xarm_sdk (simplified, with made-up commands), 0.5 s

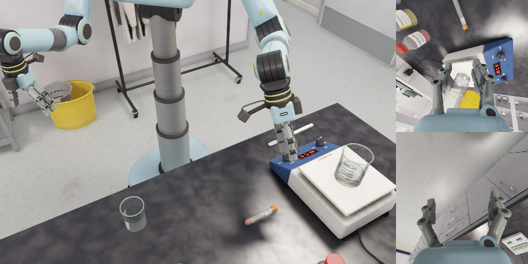R 515 -241 160, 0 0 -100, 0 100 0, 104. L 513 546 182, 23 36 -90, -91 -25 -33, 46. Camera 1156 505 805, -71 -23 -67, -29 96 -2
right.set_servo_cartesian([515.3, -241.0, 160.0, -179.9, 0.0, 180.0])
right.set_gripper_position(850)
left.set_servo_cartesian([512.5, 545.6, 182.2, -159.8, 15.5, -69.1])
left.set_gripper_position(372)

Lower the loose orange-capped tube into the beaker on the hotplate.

right.set_servo_cartesian([515.4, -240.9, 159.8, -180.0, 0.0, 180.0])
left.set_servo_cartesian([546.8, 511.3, 88.0, -156.1, 2.0, -46.7])
left.set_gripper_position(287)
